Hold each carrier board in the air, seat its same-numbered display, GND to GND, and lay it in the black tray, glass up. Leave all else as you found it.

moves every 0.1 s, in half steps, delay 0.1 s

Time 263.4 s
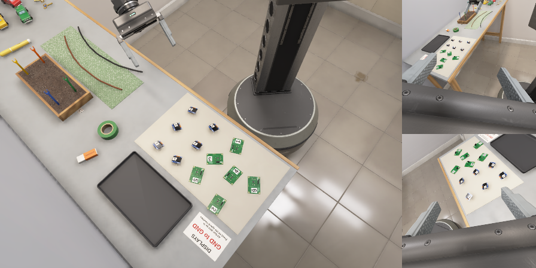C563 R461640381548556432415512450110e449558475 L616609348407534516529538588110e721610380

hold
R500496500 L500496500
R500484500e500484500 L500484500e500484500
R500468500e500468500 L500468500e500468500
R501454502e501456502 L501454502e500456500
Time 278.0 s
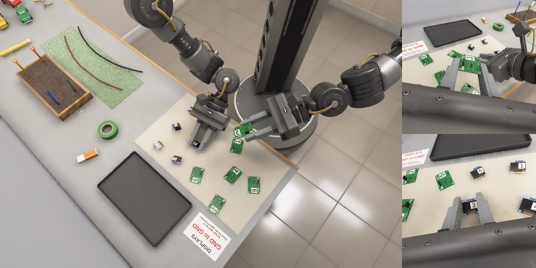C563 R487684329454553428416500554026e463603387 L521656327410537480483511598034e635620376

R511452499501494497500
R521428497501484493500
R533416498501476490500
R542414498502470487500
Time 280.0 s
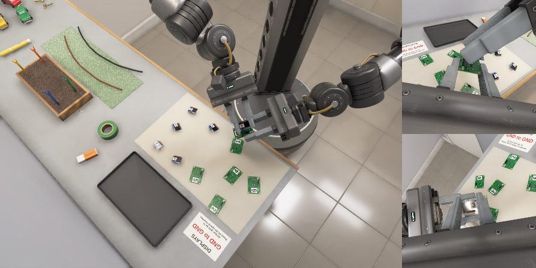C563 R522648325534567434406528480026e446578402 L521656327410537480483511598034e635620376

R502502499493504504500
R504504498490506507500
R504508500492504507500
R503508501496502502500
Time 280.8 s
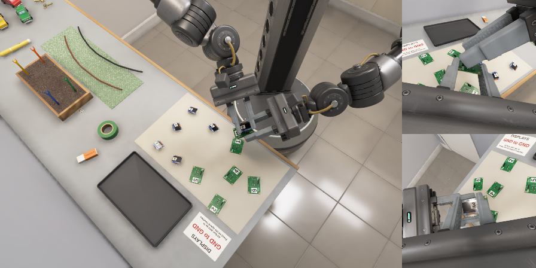C563 R522650325530564429405524481026e447579401 L521657327410538479482511598034e635620376

hold
L498496501
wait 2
R502506499
R502510499
R504512500
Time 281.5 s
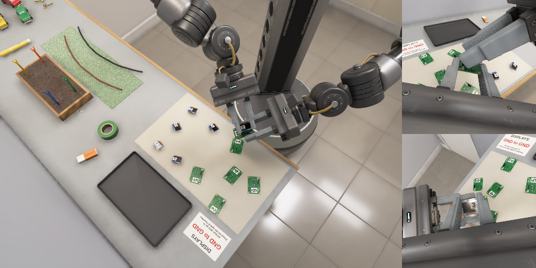C563 R522650325530564429405524482026e447579401 L521657327410538479482511598034e635620376

R504514500
R504514500
R504514500
R503512501
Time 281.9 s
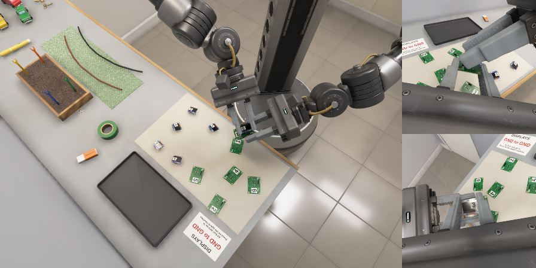C563 R523651325530564429405524482026e448580400 L521658327410539479482510598034e635620376

R501508502
R498502501
R498498501
R500498500
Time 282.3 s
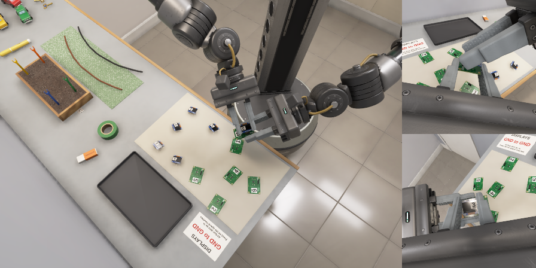C563 R523651325530564429405524481026e447580401 L521657327410538480482511598034e635620376

R500500500
hold
hold
hold
R502506499
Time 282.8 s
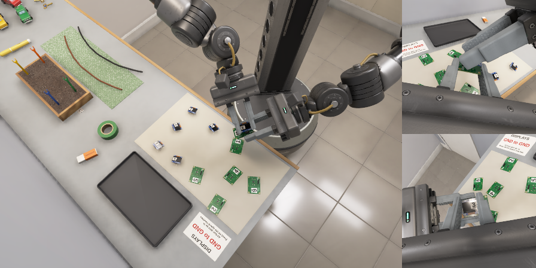C563 R522650325530564429405524481026e447580401 L521657327410538480482511598034e635620376

R504510500
R504512500
R504516500
R504516500
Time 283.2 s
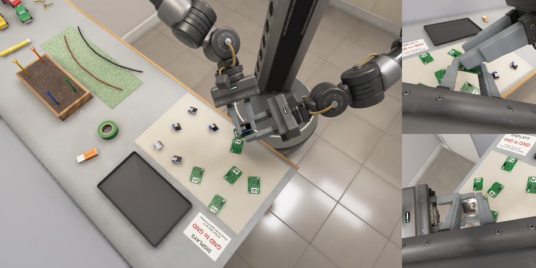C563 R523651325530564429405524482026e448580400 L521657327410539480482511598034e635620376

hold
hold
R501504502
R498498501
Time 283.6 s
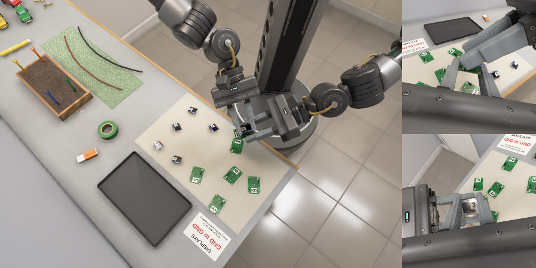C563 R523651325530563429405524482026e448581400 L521658327410539479482510598034e635620376

R498496501
R500498500
R500500500
hold
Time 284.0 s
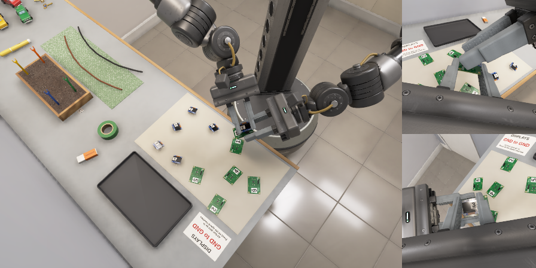C563 R522650325530564429405524481026e447580401 L521656327410538480482511598034e635620376

hold
R502504499
hold
R504510498
R504514500
R504518500
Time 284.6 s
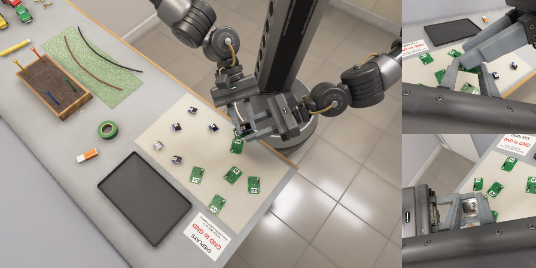C563 R523651325530564429405524481026e448580401 L521657327410538480482511598034e635620376

R504518500
R504516500
R503510501
R500502500
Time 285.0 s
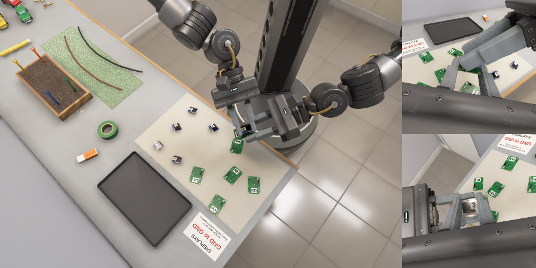C563 R523652325530563429405524481026e448581400 L521658327410539480482511598034e635620376

R496494502
R496492502
hold
R502498499
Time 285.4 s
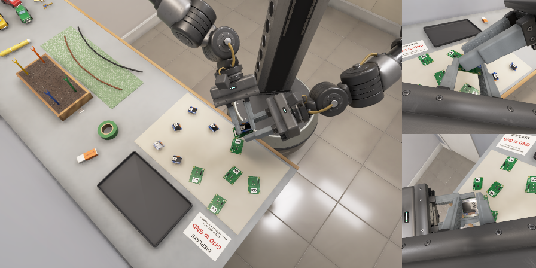C563 R522650325530564429405524481026e447580401 L521656328410538480483511598034e635620376

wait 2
R500500500
hold
L500500500500500500514
hold
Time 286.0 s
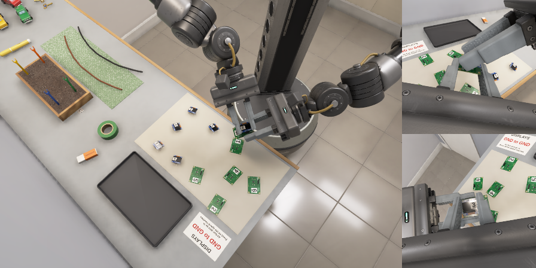C563 R522650325530564429405524481026e447580401 L521656327410538480483511598034e635620376

hold
hold
hold
hold
R496492500
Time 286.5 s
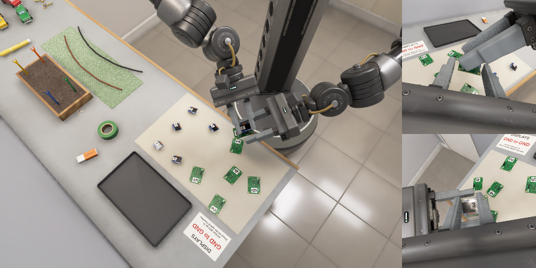C563 R522651325530564429405524482026e447580401 L521656327410538480483511598048e635620376

R488480502
R468470492499504503500 L505498502
R443472474501508506500 L511496503
R425482454503512510500 L522492506
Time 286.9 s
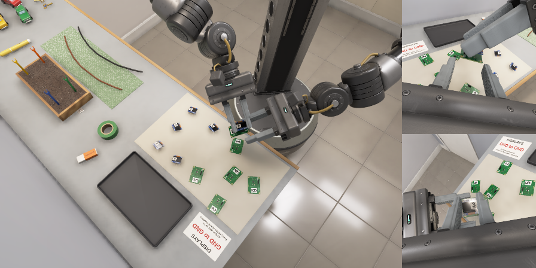C563 R518646324528564429404523483026e446578403 L521656328410538480483511598048e636620376

R417498440504514511500e502480492 L533486507
R420512432504514511500 L541482509
R422520428504514511500 L544482510e550514500
R423526430504514511500 L537484509e542512502
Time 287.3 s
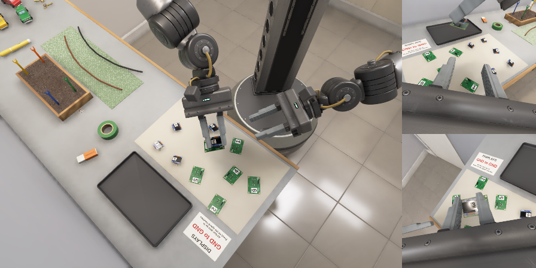C563 R501647311517568429402516493026e446575402 L528653329410538479482511598048e644622375

R425530429504514511500 L526488506
R426536431506516511500 L515494503
R428538430506516511500
R430540429503514510500
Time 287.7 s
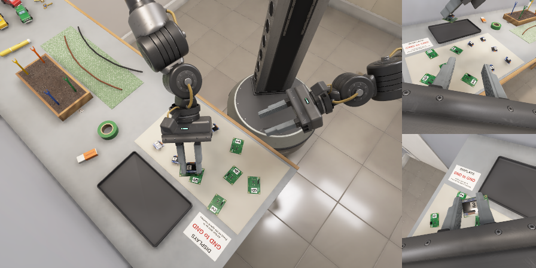C563 R486653297504571430400509503026e451576395 L533651330410538480483511598048e650624375

R432544430503514510500
R435546431505514509500
R436550432506514511500
R441554437506514511500
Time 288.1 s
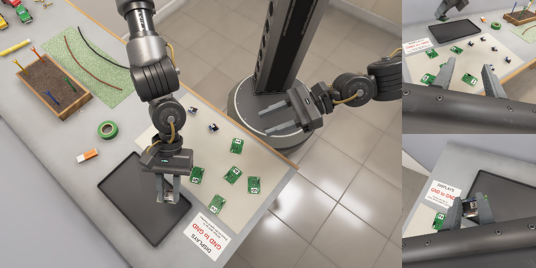C563 R470664281492574433401502514026e462582381 L533651330410538480483511598048e651624375

R445560441505512509500
R458556452503510505500
R476546472500506504500
R489530488500504504500 L501498502
